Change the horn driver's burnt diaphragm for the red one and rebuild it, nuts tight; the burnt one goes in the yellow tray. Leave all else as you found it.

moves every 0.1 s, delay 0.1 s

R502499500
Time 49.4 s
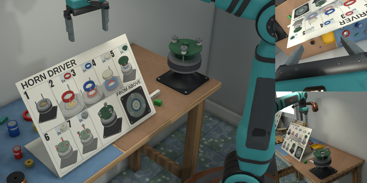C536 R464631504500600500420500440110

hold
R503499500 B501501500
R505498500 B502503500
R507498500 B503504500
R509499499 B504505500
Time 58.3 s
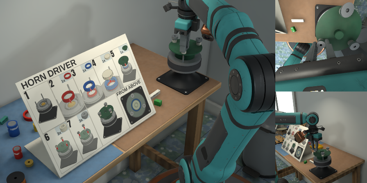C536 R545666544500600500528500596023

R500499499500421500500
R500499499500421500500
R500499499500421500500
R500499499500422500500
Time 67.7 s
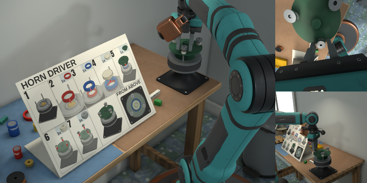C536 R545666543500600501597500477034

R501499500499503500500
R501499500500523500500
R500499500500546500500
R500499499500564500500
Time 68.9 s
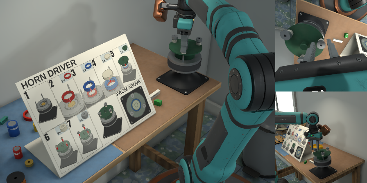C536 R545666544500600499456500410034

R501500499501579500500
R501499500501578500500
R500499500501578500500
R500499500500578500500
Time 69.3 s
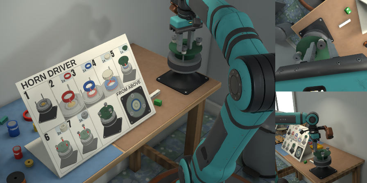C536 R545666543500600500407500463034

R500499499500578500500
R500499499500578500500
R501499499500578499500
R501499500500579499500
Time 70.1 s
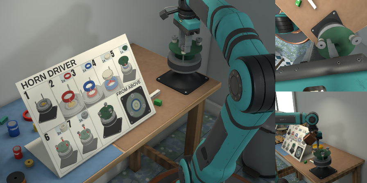C536 R545666543500600500473499596034

R500499500500578500500
R501499499500578500500
R501499500500575500500
R501499500500561500500
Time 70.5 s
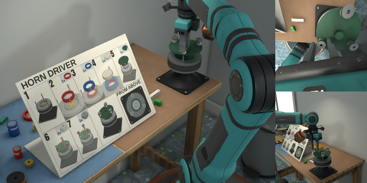C536 R545666543500600501553499585034

R500500500500543500500
R500500499500524501500
hold
hold
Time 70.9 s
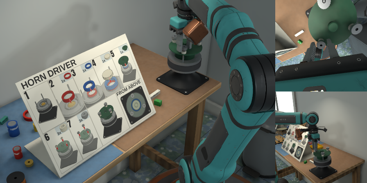C536 R545666544500600500585499552034

R501499500500501500479
hold
hold
hold
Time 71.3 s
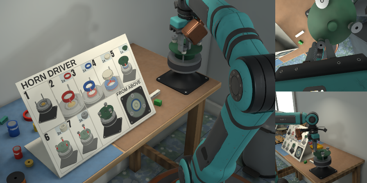C536 R545666543500600500586500550024

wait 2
R500499500500477500500
R500499500500453500500
R500499500500434500500
R500499500499426500500
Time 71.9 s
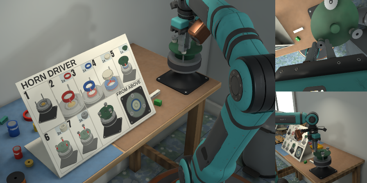C536 R545666543500600500570500571024

R500499499499423500500
R500499499500422500500
R500499499500421500500
R500499499500421500500
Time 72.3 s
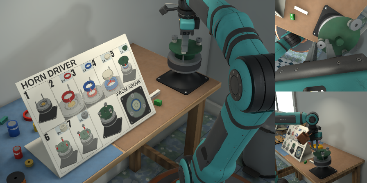C536 R545666544500600500497500600024

R500499499500421500500
R500499499500421500500
R500499498500421500500
R500499498500421500500
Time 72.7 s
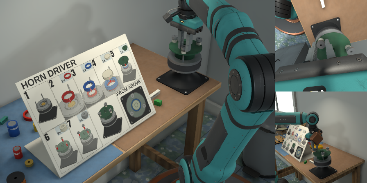C536 R545666544500600500424500565024

R500499498500421500500
R500499498500421500500
R501499498500421500500
R501499498500421499500
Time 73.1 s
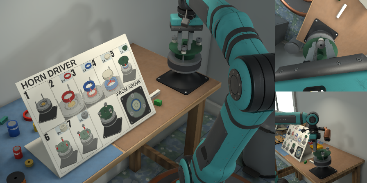C536 R545666544499600500403499476024

R501499498500421499500
R501499498500421499500
R501499498500421500500
R501499498500421500500
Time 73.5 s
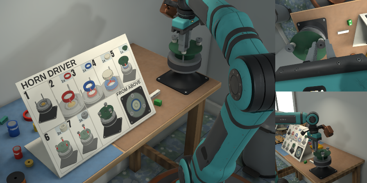C536 R545666544500600500444500417024

R501499498500421500500
R502499499499421500500
R502499499499421500500
R502499499499422500500
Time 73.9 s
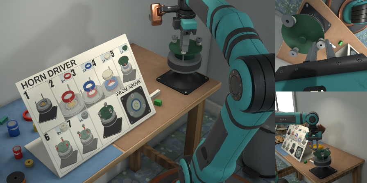C536 R545666544500600500524500403024

R502499499500422499500
R502499499500424499500
R501499499500439499500
R501499500499457499510
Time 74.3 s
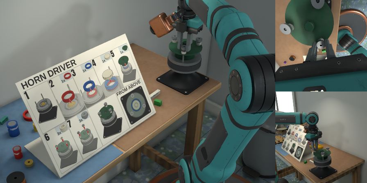C536 R545666543500600500591500458024

R501499500500476499500
R501499500500492500500
R501499499500519500500
R501499499500544500500
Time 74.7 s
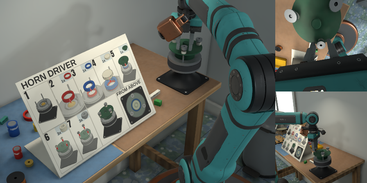C536 R545665544500600500596500473034

R500499499500564500500
R500500500500573500500
R500500500500577500500
R501499500500578500500
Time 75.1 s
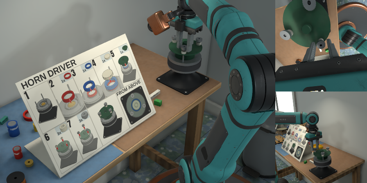C536 R545665544500600500564500423034

R501499499501579500500
R501499499501579500500
R500499499501578500500
R500499499501578500500
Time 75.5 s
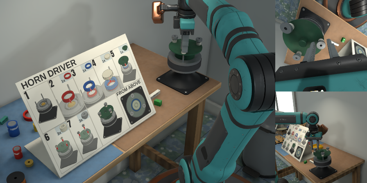C536 R545665544500600499475499403034

R500499499501578500500
R501499499501578500500
R501499500501578500500
R501500500500578500500
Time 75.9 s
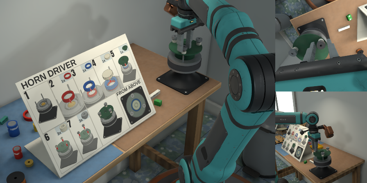C536 R545665543500600500412500453034

R500500500500579500500
R500500500500579500500
R500499499500579499500
R500499499500578499500
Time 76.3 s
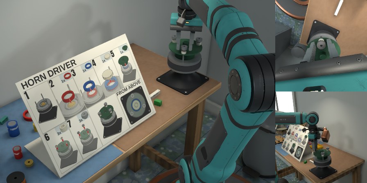C536 R545666544499600500403499525034

R500499499500578499500
R501499500500578500500
R501499500500578500500
R501499500500578500500
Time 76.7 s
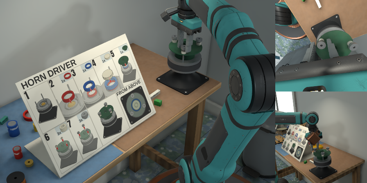C536 R545665543500600500453500588034

R500499500500578500500
R500499500500579500500
R500500500500579500500
R501500499500576500500
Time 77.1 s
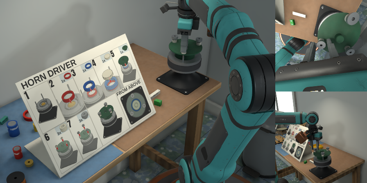C536 R545665544500600501544499590034

R501500499500560500500
R501499499500542500500
R500499500500524500500
R500499500
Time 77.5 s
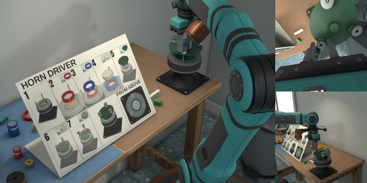C536 R545665543501600500585499553034

hold
R501499499500501501479
hold
hold
